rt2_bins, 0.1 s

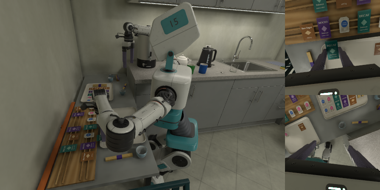R 404 -175 331, 0 0 -100, 0 -100 0, 128. L 343 327 56, 0 1 -100, 51 -86 -1, 46. Base. Camera -18 832 650, 25 -84 -48, -95 -31 5

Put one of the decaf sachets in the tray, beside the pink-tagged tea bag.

0 128 128 128 128 128 128 0 129 109 128 128 128 128 168 128 128 128
